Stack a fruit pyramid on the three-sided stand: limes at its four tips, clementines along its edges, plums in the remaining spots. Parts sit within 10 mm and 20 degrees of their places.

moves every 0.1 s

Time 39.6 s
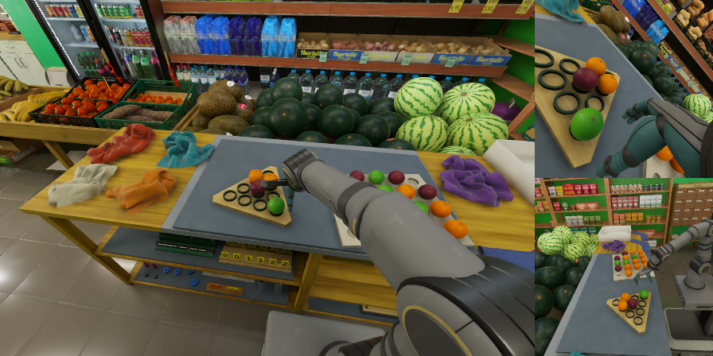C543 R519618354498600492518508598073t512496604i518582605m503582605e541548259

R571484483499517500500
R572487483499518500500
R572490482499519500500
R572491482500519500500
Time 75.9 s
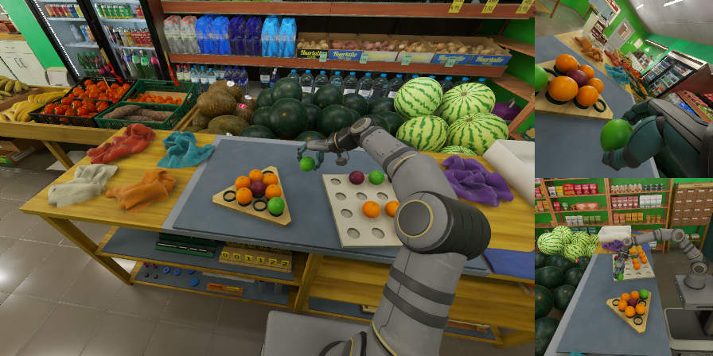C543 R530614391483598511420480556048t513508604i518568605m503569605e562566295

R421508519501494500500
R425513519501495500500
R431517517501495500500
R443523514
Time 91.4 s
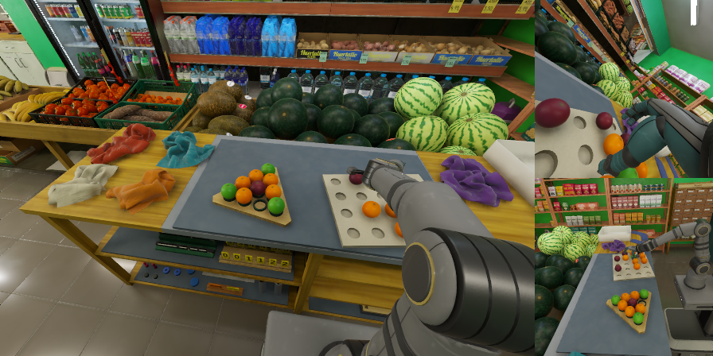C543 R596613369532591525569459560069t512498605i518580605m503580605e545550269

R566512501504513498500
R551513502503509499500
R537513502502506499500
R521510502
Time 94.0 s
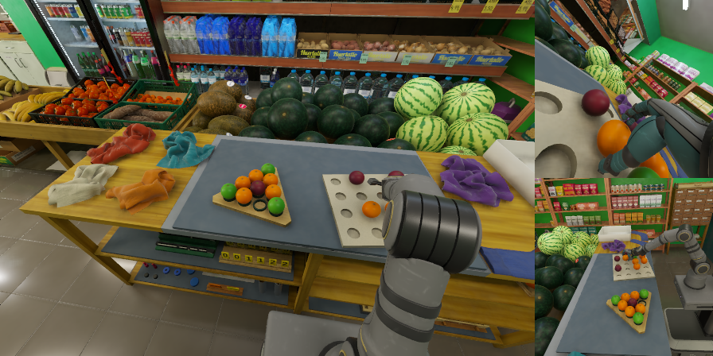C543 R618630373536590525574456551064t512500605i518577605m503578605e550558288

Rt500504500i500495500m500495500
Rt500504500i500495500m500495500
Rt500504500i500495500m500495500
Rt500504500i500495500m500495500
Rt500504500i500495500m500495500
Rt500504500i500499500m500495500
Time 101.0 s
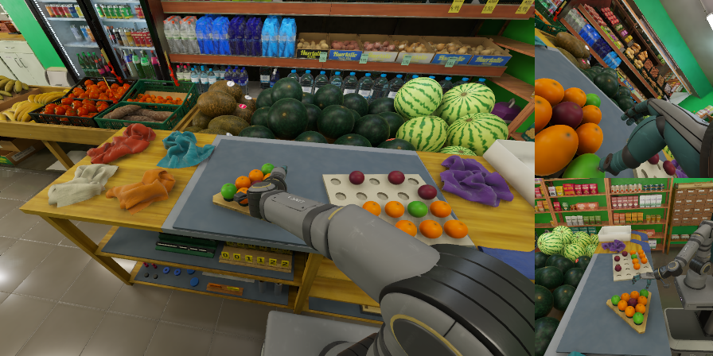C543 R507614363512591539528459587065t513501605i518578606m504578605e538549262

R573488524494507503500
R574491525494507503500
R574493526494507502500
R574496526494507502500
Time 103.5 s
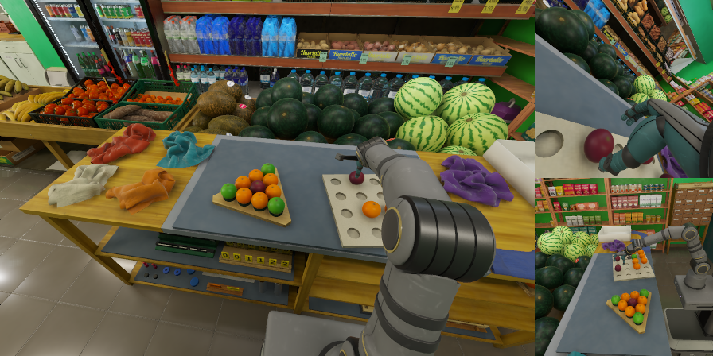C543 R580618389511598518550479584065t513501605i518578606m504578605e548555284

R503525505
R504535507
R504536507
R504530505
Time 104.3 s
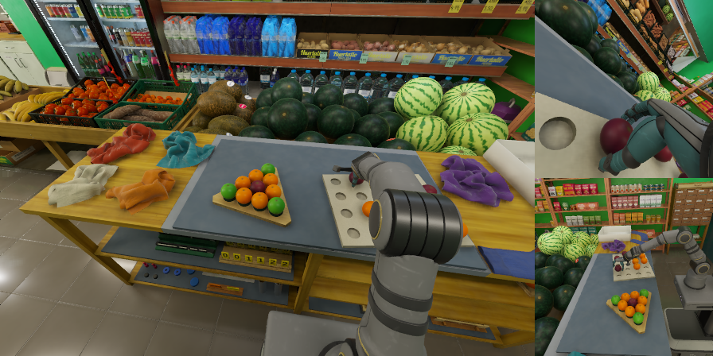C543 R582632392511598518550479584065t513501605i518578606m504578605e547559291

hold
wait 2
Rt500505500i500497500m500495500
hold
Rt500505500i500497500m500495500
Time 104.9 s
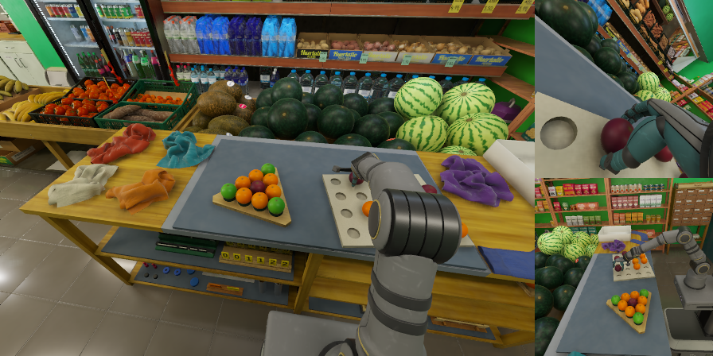C543 R582632392511598518550479584059t513504605i518575606m504575605e547559291

Rt500505500i500497500m500495500
Rt500505500i500497500m500495500
Rt499500500i500497500m500495500
Ri500497500m500501500
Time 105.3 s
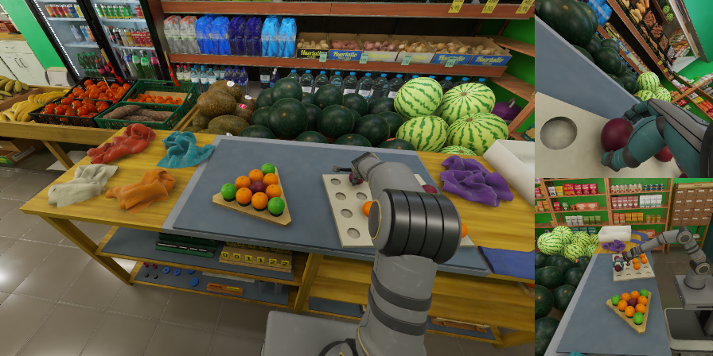C543 R582632392511598518550479584052t513506605i518572606m504570605e547559291

Ri500496500m500501500
hold
Rt500503500i500499500m500498500
Rt501508500i500497500m500497500
Rt501512499i500494499m500495499
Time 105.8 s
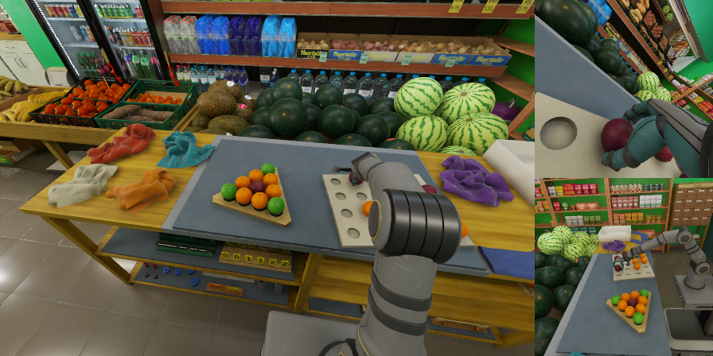C543 R582632392511598518550479584051t513507605i518571606m503570605e547559291

R500495500
R498488500t500511499i499492499m500494499
R490478498500499500500
R478470496500497500500
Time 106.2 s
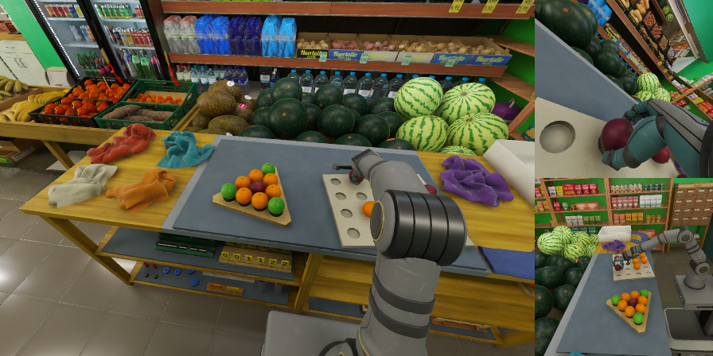C543 R580629391511598518550479584048t513508604i517569605m503569605e547559290

R463465493500494500500i500493500
R449463491500492500500
R439464489500489500500
R433466488500488500500
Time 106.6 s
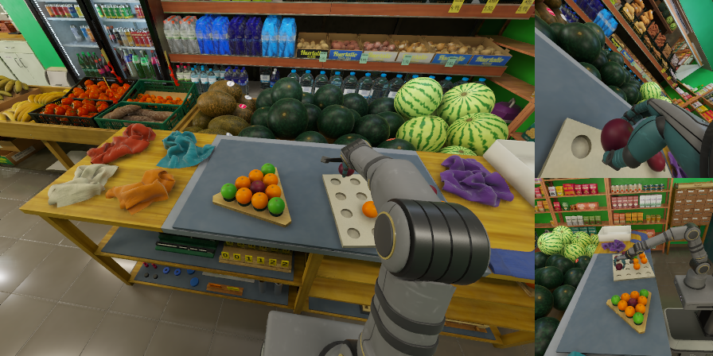C543 R566618389509598519542479588048t513508604i518569605m503569605e544554283

R430469487500486500500
R428472486500486501500
R427475486500485501500
R426478486499485501500
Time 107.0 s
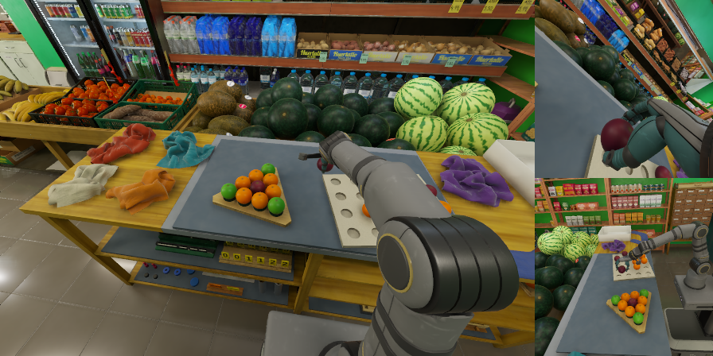C543 R544610385506598520529479593048t513508604i518569605m503569605e542551275

R425481487499484500500
R424484487499485500500
R424488487500485500500
R424494486500486500500
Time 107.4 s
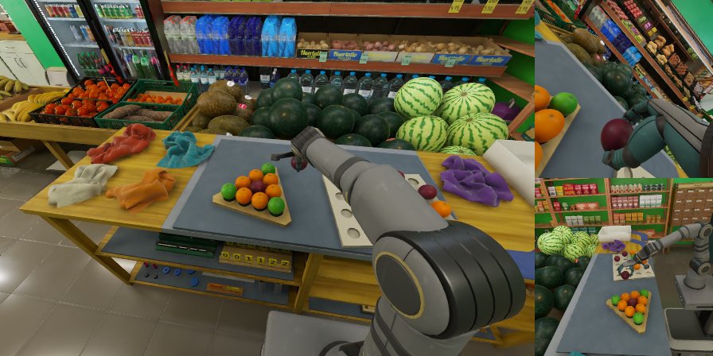C543 R521605381503598520514479597048t513508604i518569605m503569605e539550271

R428502487500487501500
R435512488500489501500
R448522490500492501500
R464529493500494500500
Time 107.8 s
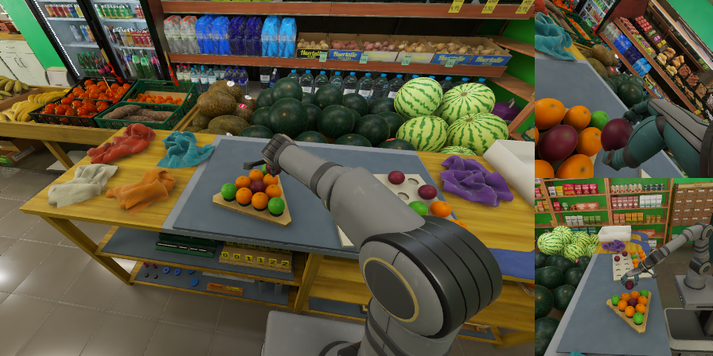C543 R502609377501598521504479598048t513508604i518569605m503569605e536551272

R478530495
R490526498
R496519499
hold
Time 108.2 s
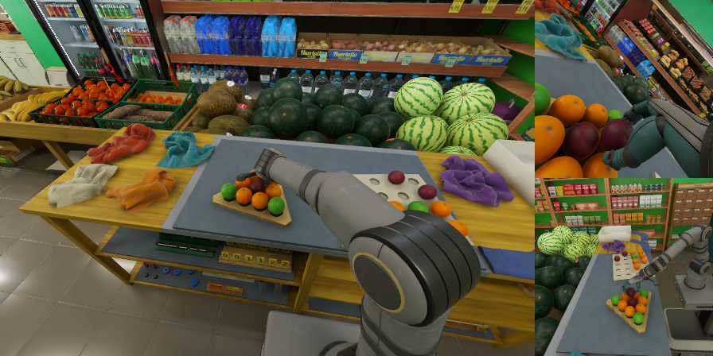C543 R498616377501598521501479598048t513508604i518569605m503569605e534552274

R501505500
hold
hold
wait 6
R502501501t500506500i500497500m500498500
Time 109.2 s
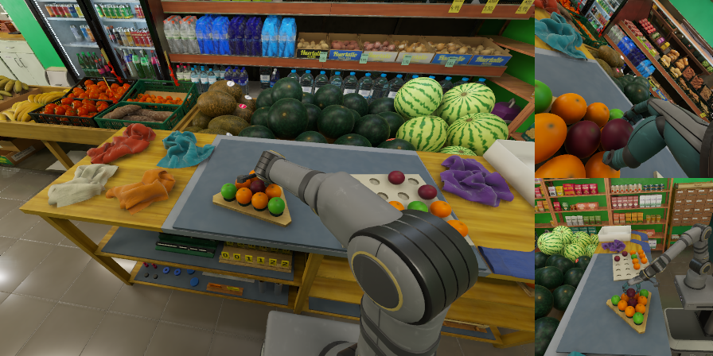C543 R498617377501598521501479598048t513508604i518569605m503569605e534552275

R502502501t501500500i500499500m500499500
Rt500499500i500501500m500501500
Rt500499500i500502500m500502500
Rt500499500i500503500m500503500
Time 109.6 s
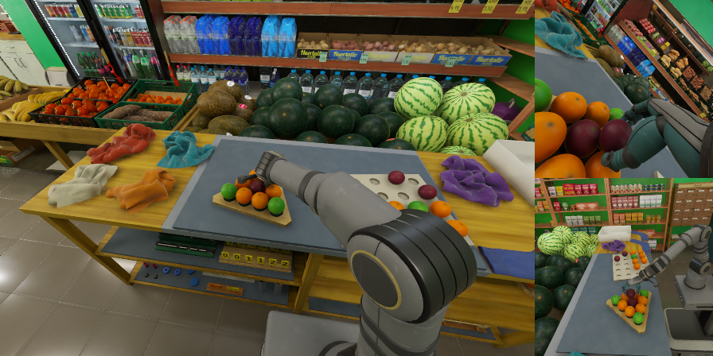C543 R498618377501598521501479598052t513506604i518570605m503570605e534552275

R501499500t500498500i500503500m500503500
R501494499t500492500i500508500m500508500
R503488498t500490500i500510500m500510500
R514481497500501500500t500493500
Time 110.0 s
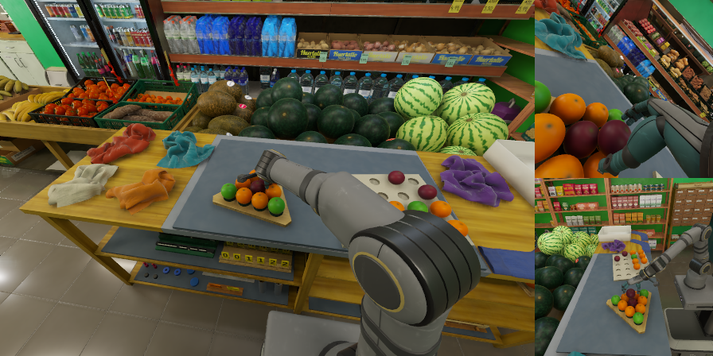C543 R499616376500598521501479598070t513497605i518580606m503579605e534552275

R529477497499503500500
R549478497499506501500m500502500
R564481497498509501500
R574485497498512501500
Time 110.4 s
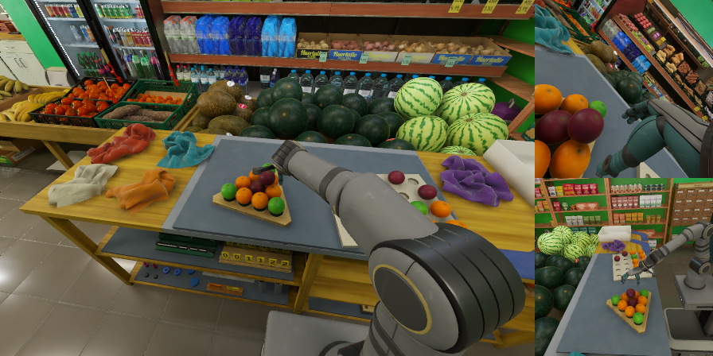C543 R510611376501598520506480598073t513496604i518582606m503582605e538550270

R579489497498514501500
R581492498498516501500
R582495498498517501500
R582496498497517501500
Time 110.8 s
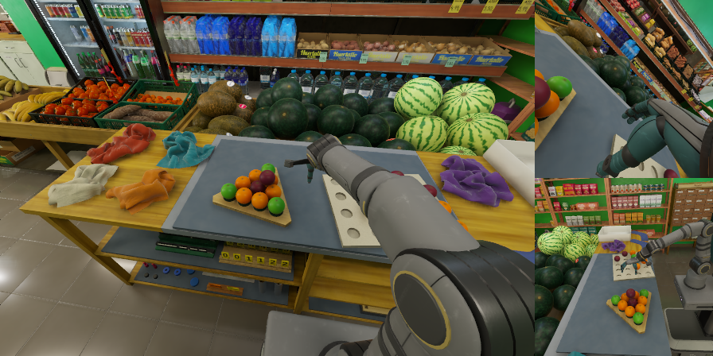C543 R536608375503598517523482596074t513496604i518582606m503582605e541549265

R582497498497518502500
R582498498497518502500
R583500499497519502500
R583501499497520501500
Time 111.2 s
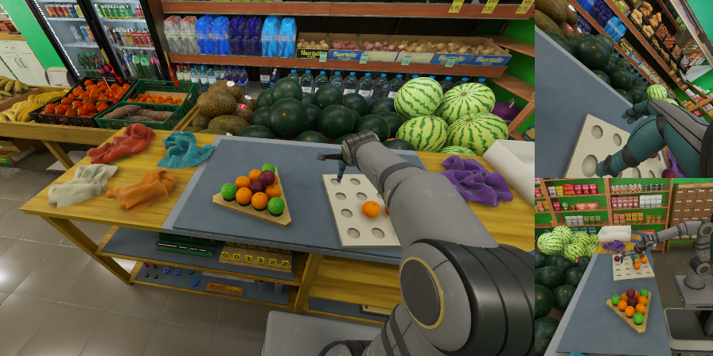C543 R557607375503599514539486591074t513496604i518582606m503582605e543549266

R582502499497520501500
R582502499497519501500
R582503498497519501500
R582504498497519501500
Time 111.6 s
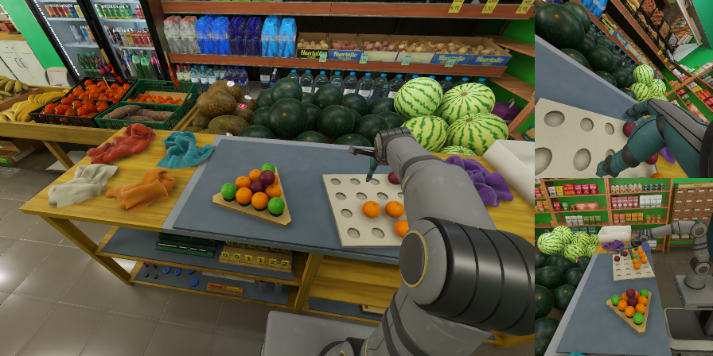C543 R585608374504599510558490581074t513496604i518582606m503582605e546551272

R582505499498519501500
R582507499498518501500
R582508499498517501500
R582510499498515501500
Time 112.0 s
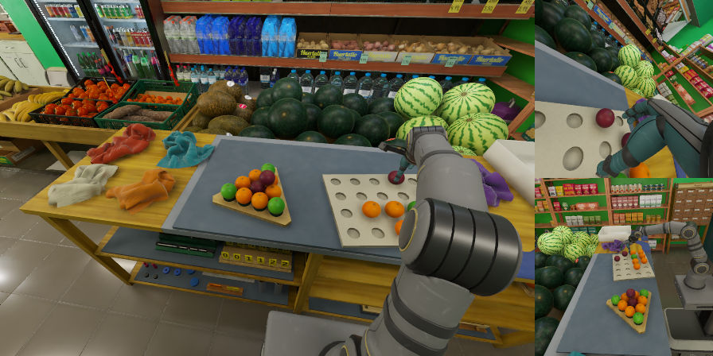C543 R609610374504600506572493569074t513496605i518582606m503582605e552555282

R580512499498514501500
R574515499498513500500
R565517499498511500500
R549518499
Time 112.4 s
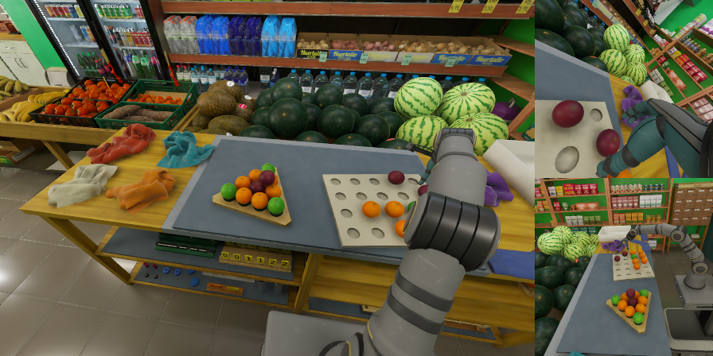C543 R629614374504600503580495560074t513496605i518582606m503582605e561563291

R534517500500505500500
R519512500
hold
R504503500
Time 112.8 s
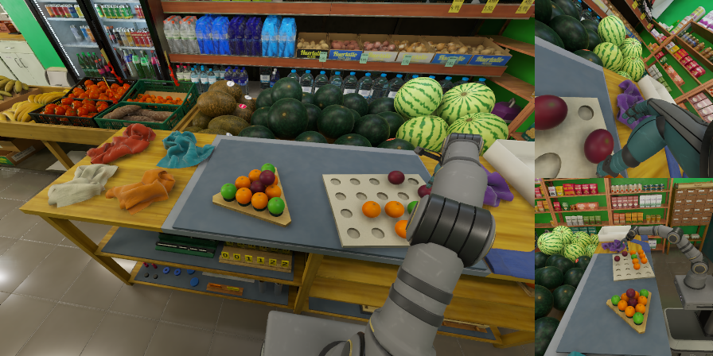C543 R637618374504600503583495556074t513496605i518582606m503582605e566567294

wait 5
R499500500
hold
hold
R499499500
hold
hold
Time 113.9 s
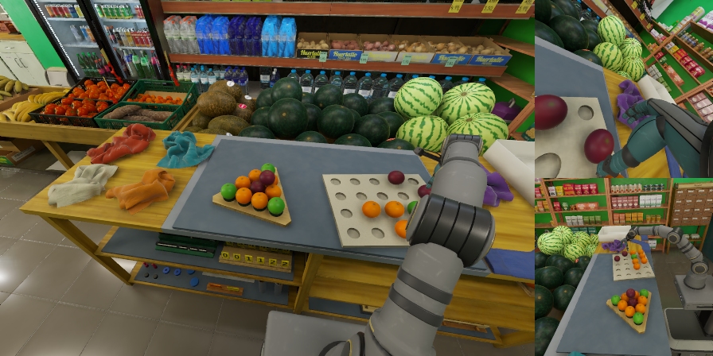C543 R637618374504600503583495556074t513496605i518582606m503582605e566567294

R500500500
hold
R501510500t500505500i500496500m500495500
R502529501
R502541501t500505500i500496500m500495500
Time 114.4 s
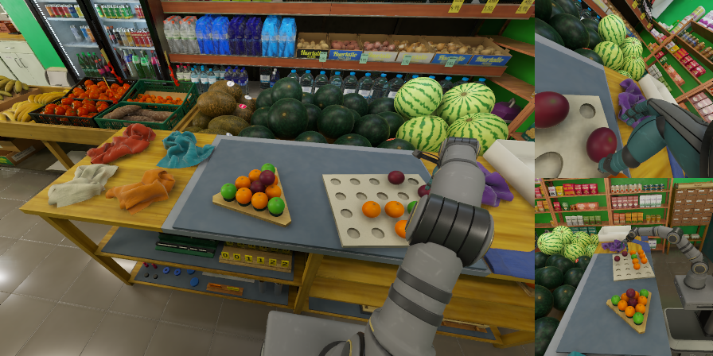C543 R638622374504600503583495556065t513500605i518578606m503578605e566568295

R502541501t500504500i500496500m500495500
R502531501t500505500i500496500m500495500
R501518500i500496500m500495500
Rt500504500i500496500m500495500
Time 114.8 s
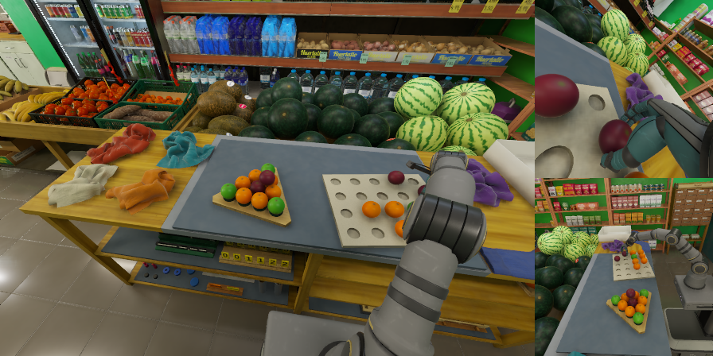C543 R638631374504600503583495556055t513505605i518574606m503572605e566570297

Rt500501500i500496500m500495500
Rt500499500i500496500m500495500
Ri500496500m501500500
Rt499500500i500501500m500499500
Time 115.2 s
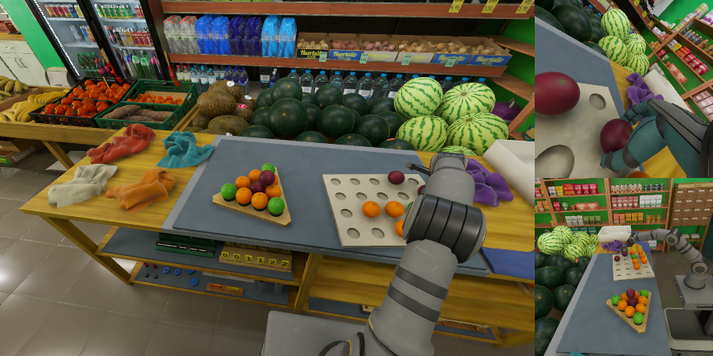C543 R638632374504600503583495556053t513504605i518570606m504570605e566570297

Rt500505500i500499500m500498500
R500500500t500510500i500496500m500496500
R500496500t500512499i500493499m500496499
R499489500m500495499
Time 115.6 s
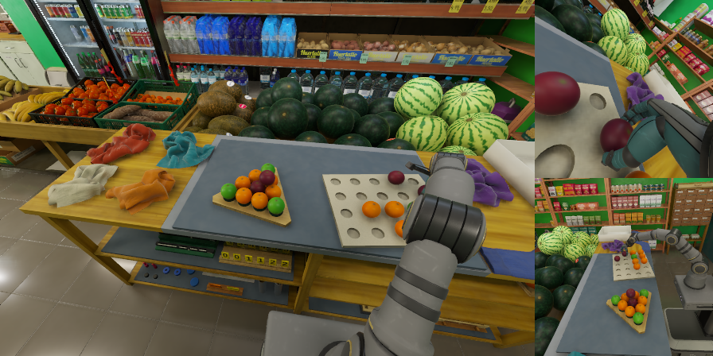C543 R638632374504600503583495556049t513507605i518569605m503569605e566570297

R492478500500498499500t500511499i500493499m500494499
R481468499500495499500
R465461499500492500500
R451459498500489500500
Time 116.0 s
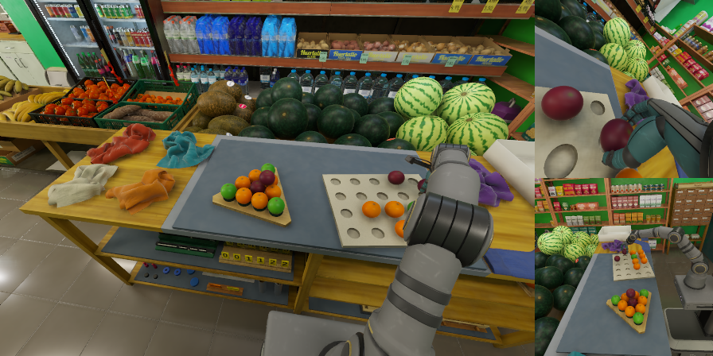C543 R632623374504600503580494560048t513508604i518569605m503568605e564566294

R439462498500487500500
R432466497500485500500
R428470497499483500500
R426474497499482501500
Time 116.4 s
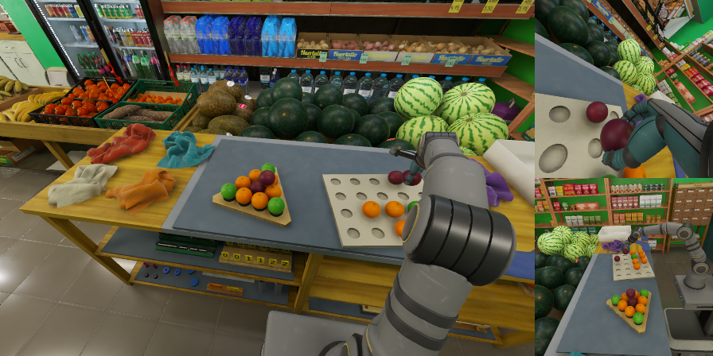C543 R612613373504600504570494571048t513508604i518569605m503568605e555557285

R425477497499481501500
R424479497500480501500
R424481497500479500500
R423483497500478500500
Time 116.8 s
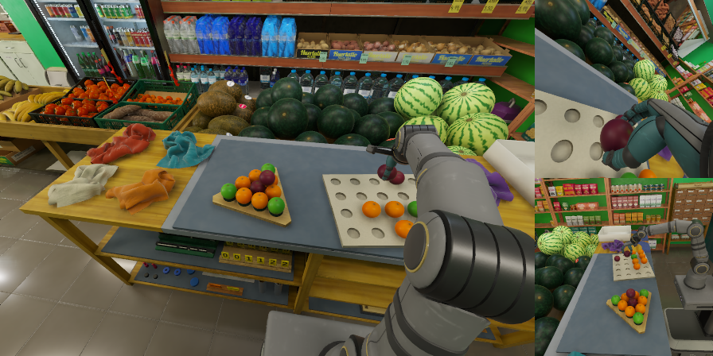C543 R589607372503600505554494584048t513508604i518569605m503568605e549552275

R423485497500478500500
R423486497499478501500
R423487496499478501500
R423489497499477501500
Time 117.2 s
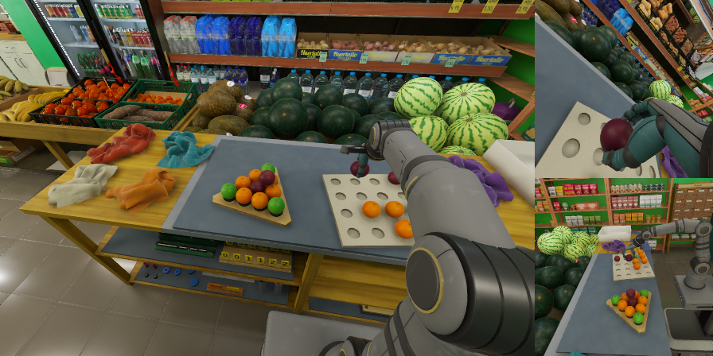C543 R566603371502600505533495594048t513508604i518569605m503568605e545549267

R422490497500477500500
R423492497500477500500
R422493497500478500500
R422494497500479501500
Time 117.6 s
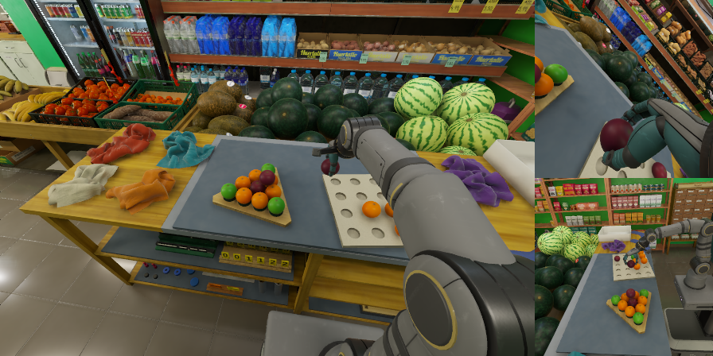C543 R543600370501600505510495599048t513508604i518569605m503568605e543549263

R422496497500479501500
R422497497500480501500
R423500497500480500500
R422502497500481500500
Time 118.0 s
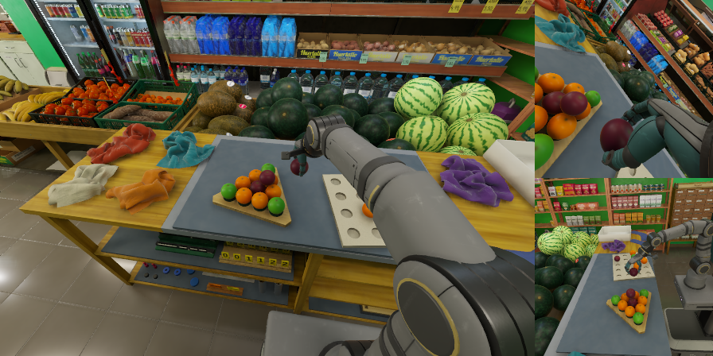C543 R519600369500600505489495599048t513508604i518569605m503568605e541549264

R423506497500482500500
R423510497500483501500
R429517497500486501500
R438525497500488501500
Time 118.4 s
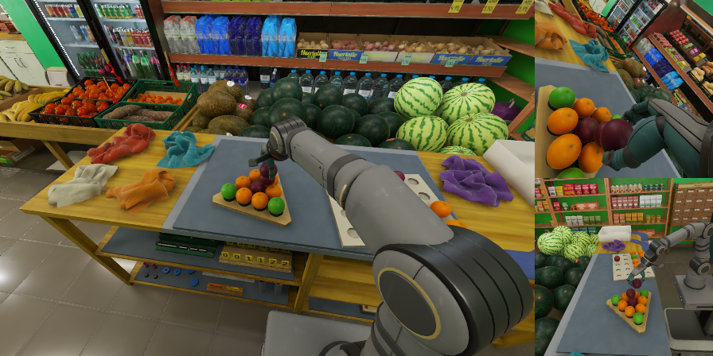C543 R497603368499600505473495596048t513508604i518569605m503568605e539550269

R453532498500492501500
R470536499
R485534499500497500500
R494528499
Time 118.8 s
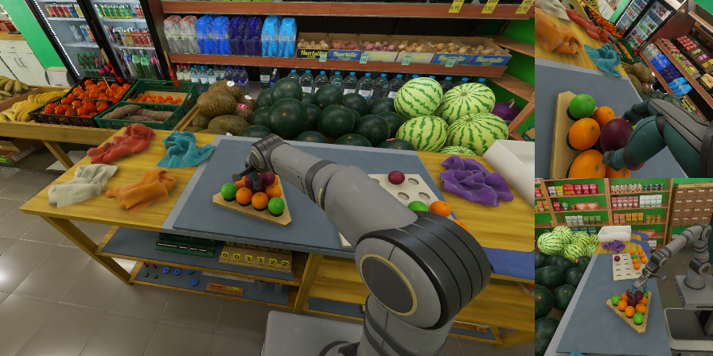C544 R489611366498600505468495595048t513508604i518569605m503568605e537550272

R499519500
hold
hold
hold
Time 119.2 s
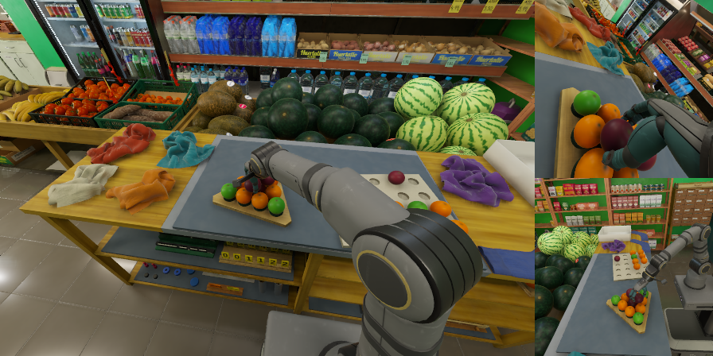C543 R487617368499600505467495594048t513508604i518569605m503568605e536552275

hold
hold
hold
hold
R502499500
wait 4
R501502500t501505500i499497500m500497499
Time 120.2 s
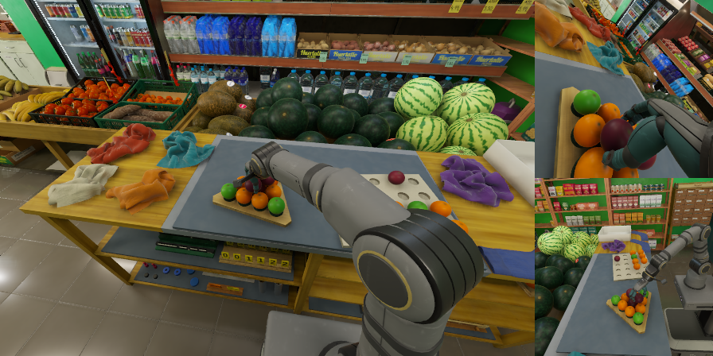C543 R487617368499600505467495594048t513508604i518569605m503568605e536552275

R501503500t499500500i500499500m500499500
R501504501t500499500i500501500m500501500
R501502501t500499500i500502500m500502500
Rt500499500i500503500m500503500
